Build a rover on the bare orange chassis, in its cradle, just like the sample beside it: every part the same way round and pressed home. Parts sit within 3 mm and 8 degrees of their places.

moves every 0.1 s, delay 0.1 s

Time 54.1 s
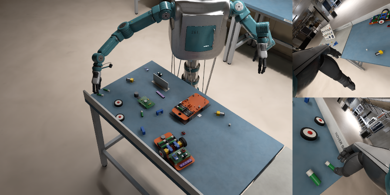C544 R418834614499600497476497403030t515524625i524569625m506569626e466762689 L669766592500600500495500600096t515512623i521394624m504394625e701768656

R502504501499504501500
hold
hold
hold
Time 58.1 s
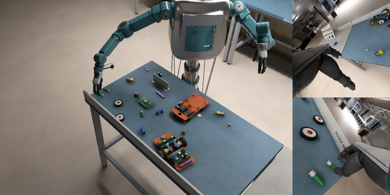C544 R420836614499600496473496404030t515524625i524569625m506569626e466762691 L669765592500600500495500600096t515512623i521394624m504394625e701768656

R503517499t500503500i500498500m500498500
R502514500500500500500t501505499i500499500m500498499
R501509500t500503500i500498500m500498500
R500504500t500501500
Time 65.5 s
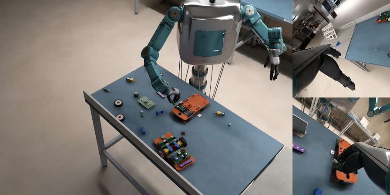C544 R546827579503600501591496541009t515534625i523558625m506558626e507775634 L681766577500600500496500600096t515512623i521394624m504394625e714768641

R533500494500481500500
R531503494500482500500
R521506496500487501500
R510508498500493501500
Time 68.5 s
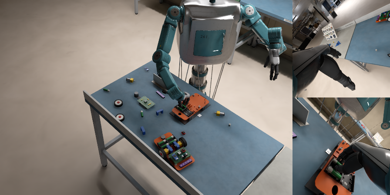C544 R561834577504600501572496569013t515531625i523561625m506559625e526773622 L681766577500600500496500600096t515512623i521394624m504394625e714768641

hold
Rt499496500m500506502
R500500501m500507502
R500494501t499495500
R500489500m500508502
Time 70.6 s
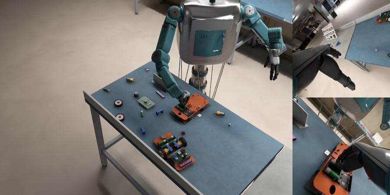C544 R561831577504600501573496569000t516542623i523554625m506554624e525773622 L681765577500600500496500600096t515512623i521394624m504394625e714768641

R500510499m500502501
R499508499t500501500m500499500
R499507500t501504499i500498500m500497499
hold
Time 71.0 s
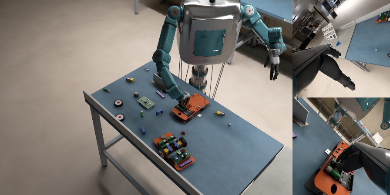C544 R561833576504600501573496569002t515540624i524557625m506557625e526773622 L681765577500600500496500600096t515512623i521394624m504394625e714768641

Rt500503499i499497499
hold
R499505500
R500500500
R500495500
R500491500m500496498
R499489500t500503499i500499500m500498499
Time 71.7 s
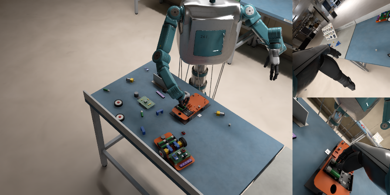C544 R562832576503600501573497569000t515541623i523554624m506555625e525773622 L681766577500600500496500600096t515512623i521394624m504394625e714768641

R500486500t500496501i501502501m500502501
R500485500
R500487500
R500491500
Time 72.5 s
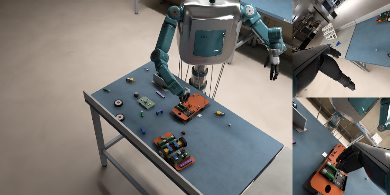C544 R561824576503600501573497569002t515538624i524556625m506556625e523772622 L681765577500600500496500600096t515512623i521394624m504394625e714768641

B497496485
B494492470
B490488455
B488485444
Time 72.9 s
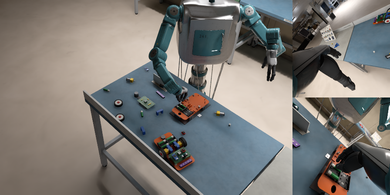C544 R555824580503600501576497565002t515538624i524556625m506556625e518772627 L675766575500600500500500600096t515512623i521394624m504394625e710768637

B486484436
B485483433
B486483434
B487485438
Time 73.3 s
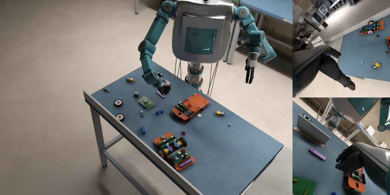C544 R527824598504600500587497550002t515538624i524556625m506556625e500772651 L644766570500600500519500598096t515512623i521394624m504394625e691768624

B489487446
B491490459
B494493473
B498497488
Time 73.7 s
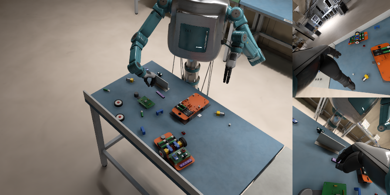C544 R506824617504600500594496534002t515538624i524556625m506556625e489772674 L617765571500600500535500594096t515512623i521394624m504394625e673767616

hold
hold
hold
hold
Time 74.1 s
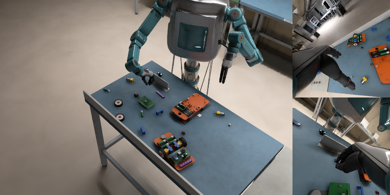C544 R505824620504600500594496533002t515538624i524556625m506556625e488772677 L614766570500600500537500593096t515512623i521394624m504394625e670768615

hold
hold
hold
hold
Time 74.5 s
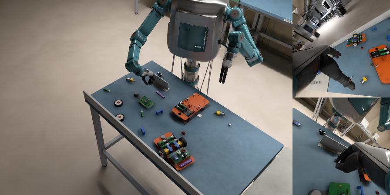C544 R504824620504600500594497533002t515538624i524556625m506556625e488772677 L614766571500600500537500593096t515512623i521394624m504394625e670768615

R493501501500506500500t500497500i500503500m500503500
R485501501500512500500t500491500i500508500m500509500
R480502502500516500500t500487500i500512500m500513500
R478503502500519500500i500510500
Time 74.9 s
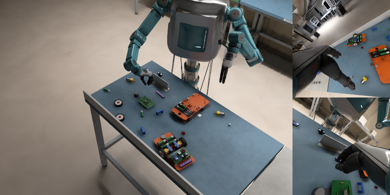C544 R501824620504600499597497524008t515536624i524559625m506559625e487772679 L614766571500600500537500593096t515512623i521394624m504394625e670768615

R476502502500520500500
R476502502500520500500
R477502501500520500500
R477503502500519500500
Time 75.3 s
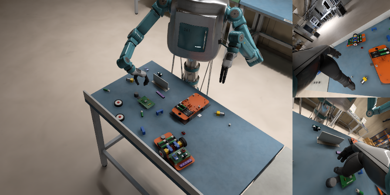C544 R491825621503600499600497496028t515525624i524568625m506569625e482773686 L614766571500600500537500593096t515512623i521394624m504394625e670768615

R476502502500519500500
R476503502500520500500
R476502502500520500500
R477502502500519500500
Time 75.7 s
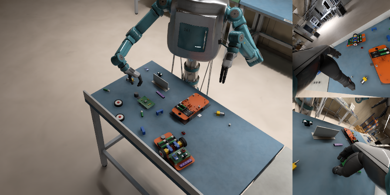C544 R481826622503600498594496467029t515525624i524568625m506569625e479773693 L614766571500600500537500593096t515512623i521394624m504394625e670768615

R477502502500519500500
R477503502500520501500
R476503502500520501500
R476502501499520500500
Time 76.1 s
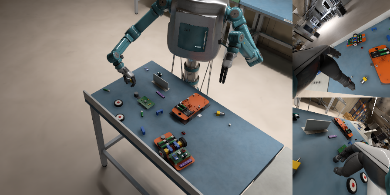C544 R471827622503600498581497441029t515525624i524568625m506569625e477774699 L614766571500600500537500593096t515512623i521394624m504394625e670768615

R476502502500520500500
R477502502500519500500
R477502502500519500500
R477503502500520500500
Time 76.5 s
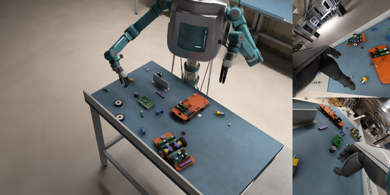C544 R461828623502600497560496420029t515525624i524568625m506569625e476774704 L614766571500600500537500593096t515512623i521394624m504394625e670768615

R477503501500520500500
R476502501500519501500
R476502502500519501500
R477502502500520500500
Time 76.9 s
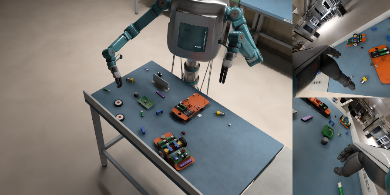C544 R451829624501600497534497406029t515525624i524568625m506569625e475775707 L614766571500600500537500593096t515512623i521394624m504394625e670768615

R477502502500520500500
R477503502500520500500
R477504502500519501500
R477504502500519501500
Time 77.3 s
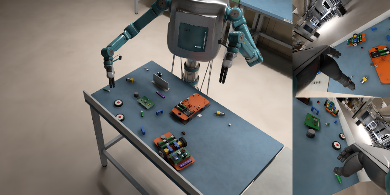C544 R441830625501600497505497400029t515525624i524568625m506569625e475775709 L614766571500600500537500593096t515512623i521394624m504394625e670768615

R477504501500520500500
R478506501499519500500
R483507501499516501500
R489508501500512501500
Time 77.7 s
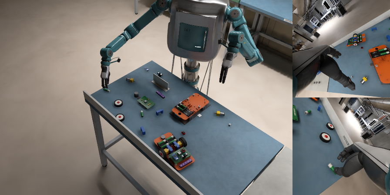C544 R431832625500600496477497403029t515525624i524568625m506569625e475775708 L614766571500600500537500593096t515512623i521394624m504394625e670768615

R494505500500507500500
hold
R500500500
hold
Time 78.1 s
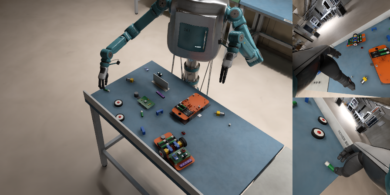C544 R428834625499600496465496406029t515525624i524568625m506569625e476776708 L614766571500600500537500593096t515512623i521394624m504394625e670768615

R501501501
R504507501501502500500
R507514500501504500500
R507518500500505501500
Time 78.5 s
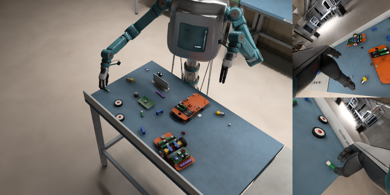C544 R429836626499600497463497407029t515525624i524568625m506569625e477776708 L614765571500600500537500593096t515512623i521394624m504394625e670768615

R505517500500505501500t500502500i500498500m500498500
R503514500t500503500i500499500m500499500
R501509500500501500500t500501500i500499500m500498500
R499504500t500503500i500499500
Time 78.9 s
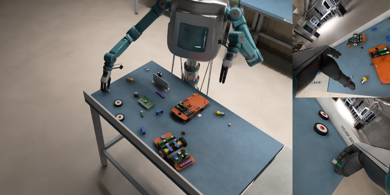C544 R431843626498600497459497409026t515527624i524567625m506568625e479779707 L614766571500600500537500593096t515512623i521394624m504394625e670768615

Rt500507499i500496500m500496499
Rt500501500i500499500m500499500
Rt500505499i500497499m500497499
Rt500507498i499496499m500495499
Rt501510498i499495499
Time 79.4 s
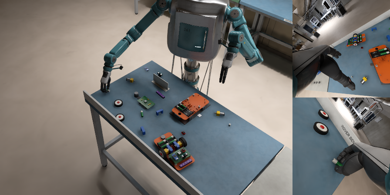C544 R431843626498600497458497409020t515531624i524565625m506565625e480779707 L614766571500600500537500593096t515512623i521394624m504394625e670768615

Rt501508498i499496499m500496499
Rt501506498i500496499m500496499
hold
R500499500i500496499
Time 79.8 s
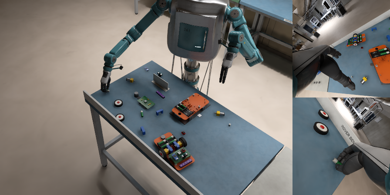C544 R431843626498600497458497409010t516537622i523562624m506561624e480779707 L614766571500600500537500593096t515512623i521394624m504394625e670768615

R500494500t500506499
R500488501
R500482500
R500478500t500507498i499496499m500496499
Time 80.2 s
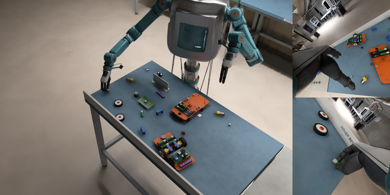C544 R431841626498600497458497409009t516536623i523561624m506561624e479779708 L614766571500600500537500593096t515512623i521394624m504394625e670768615

R500481500t500508498
R500488500i499495499
R500494500m499495498
Rt501509497
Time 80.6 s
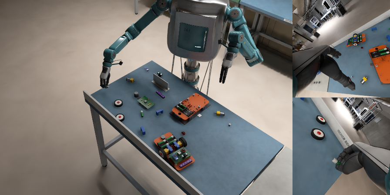C544 R431834626498600497458497409009t516537623i523561624m507560624e477778711 L614765571500600500537500593096t515512623i521394624m504394625e670768615

Ri500495499
hold
B500501500
B503505500
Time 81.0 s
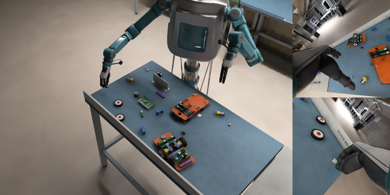C544 R431833626498600497458497409008t516537623i524560625m506560624e477777711 L614766571500600500537500593096t515512623i521394624m504394625e670768615

R501500499 B507514500
B512525499
B516535498
B520543498
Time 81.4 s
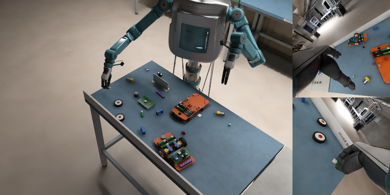C544 R435833621498600497458497409008t516537623i524560625m506560624e482777706 L617765566500600500538500593096t515512623i521394624m504394625e675768610

B523549498
B525554498
B527557498
B528558498
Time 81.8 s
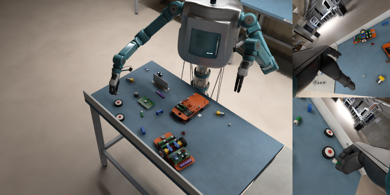C544 R450833605498600497458497409008t516537623i524560625m506560624e498777689 L633765549500600500538500592096t515512623i521394624m504394625e690768592

R500500500 B527557498
B525554498
B523550498
B521544498
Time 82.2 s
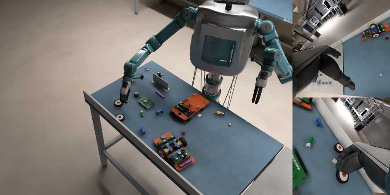C544 R469833585498600497457497410008t516537623i524560625m506560624e517777669 L652766527500600500539500592096t515512623i521394624m504394625e708768571

B518537498
B513528499
B508518499
B504508500
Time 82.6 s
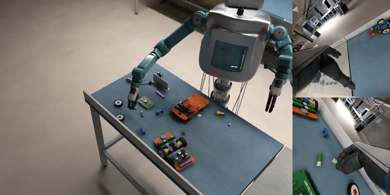C544 R482833571498600497457497410008t516537623i524560625m506560624e529777656 L664766513500600500539500592096t515512623i521394624m504394625e721768557

hold
hold
hold
hold
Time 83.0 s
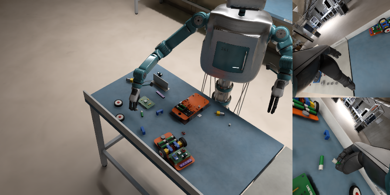C544 R483833570498600497457497410008t516537623i524560625m506560624e531777654 L665765512500600500539500592096t515512623i521394624m504394625e722768555

hold
hold
hold
R506499499500494500500
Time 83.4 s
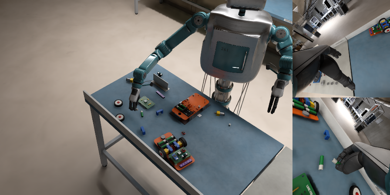C544 R483833570498600497457497410008t516537623i524560625m506560624e531777654 L665766512500600500539500592096t515512623i521394624m504394625e722768555

R513499499500487500500
R518499499500483500500
R519498498500482500500
R520497497500481500500
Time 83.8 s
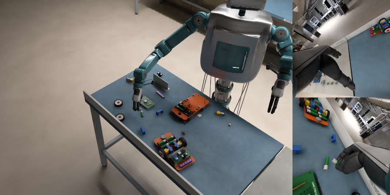C544 R489833570498600497475497403008t516537623i524560625m506560624e530777656 L665766512500600500539500592096t515512623i521394624m504394625e722768555

R520498497500481499500
R520498498500481499500
R520498498500481500500
R520498498500480500500
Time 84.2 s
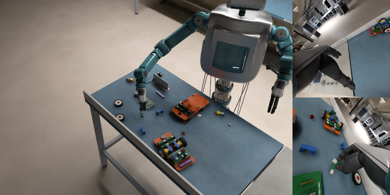C544 R497832569499600497503497400008t516537623i524560625m506560624e530776656 L665766512500600500539500592096t515512623i521394624m504394625e722768555

R520498498500481499500
R520498498500481499500
R520498497500481500500
R520499497500481500500
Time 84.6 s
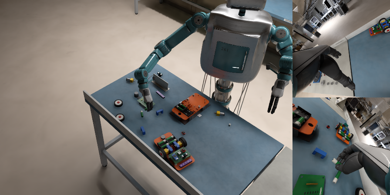C544 R506831568500600496531496405008t516537623i524560625m506560624e529776653 L665766512500600500539500592096t515512623i521394624m504394625e722768555

R520498498500481499500
R520498498500481499500t501510496i499494498m500496499
R520498498501481500500
R520499498501481500500
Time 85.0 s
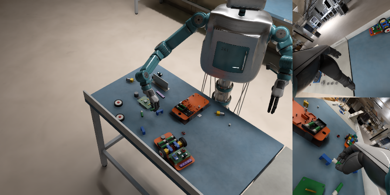C544 R515830567502600497557496418008t516537623i524560625m506560625e530775649 L665765512500600500539500592096t515512623i521394624m504394625e722768555

R519498497500481500500
R520498497500481500500
R520498498500480500500
R520498498500480500500
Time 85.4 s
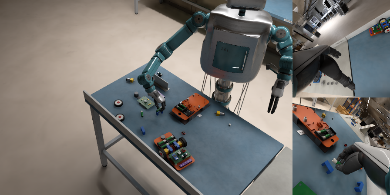C544 R523829566502600497578497437008t516537623i524560625m506560625e531775643 L665766512500600500539500592096t515512623i521394624m504394625e722768555

R520498498501481500500
R520498497501481500500
R520498497500481499500
R520498498500481499500
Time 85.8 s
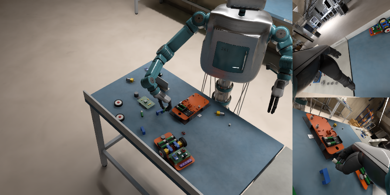C544 R532829565503600499593497463008t516537623i524560625m506560625e533774636 L665766512500600500539500592096t515512623i521394624m504394625e722768555

R520498498500481500500
R520498498500481500500
R521498498501481500500
R520498497501481500500
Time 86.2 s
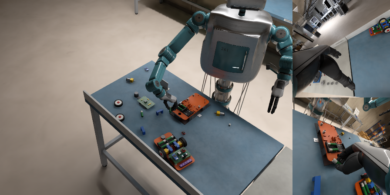C544 R540828564504600499599496490008t516537623i524560625m506560625e535773629 L665766512500600500539500592096t515512623i521394624m504394625e722768555

R520498497500481500500
R521498498500481500500
R520498498500481500500
R520499498500481500500
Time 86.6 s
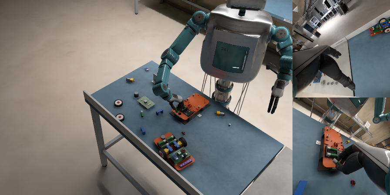C544 R549827563503600500598497519008t516537623i524560625m506560625e539771622 L665766512500600500539500592096t515512623i521394624m504394625e722768555

R520499497500481500500t501509497m500495498
R521500497501481500500
R520500497501481500500
R520501498500481500500
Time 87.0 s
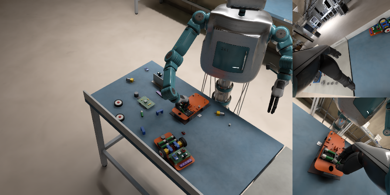C544 R558827562503600502589496546008t516537623i524560625m506560625e545770615 L665766512500600500539500592096t515512623i521394624m504394625e722768555

R519502498500482500500
R514506499500485500500
R508508499500490500500
hold
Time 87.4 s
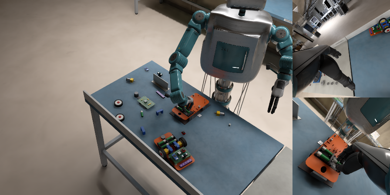C544 R565829561503600502575496566008t516537623i524560625m506560625e551769609 L665766512500600500539500592096t515512623i521394624m504394625e722768555

R501502500500499500500
hold
hold
R500500500503500503500e502494494
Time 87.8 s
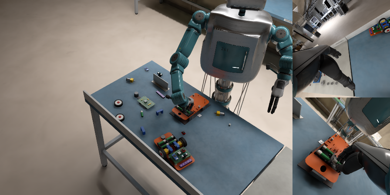C544 R565830561503600502574496567008t516537623i524560625m506560625e553768608 L665765512500600500539500592096t515512623i521394624m504394625e722768555

R500500499506500506500
R501500498507500507500e512486483
R501501499507500507500
R500503499505500505500
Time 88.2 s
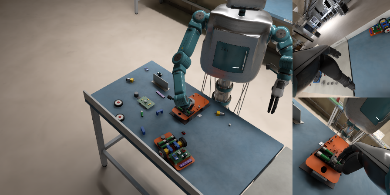C544 R565830561495599511574497567008t516537623i524560625m506560625e556765603 L665766512500600500539500592096t515512623i521394624m504394625e722768555

R501505499503500502500
R501504498501500501500
R502502497499500500500
R500503499495500496500
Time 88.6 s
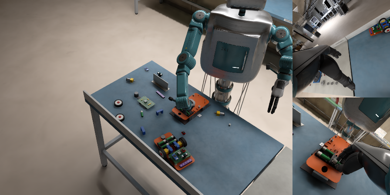C544 R565831560492599515574496567008t516537623i524560625m506560625e562762598 L665766512500600500539500592096t515512623i521394624m504394625e722768555

R498504502492500493500
R498505503492500493500
R498505502494500494500
hold
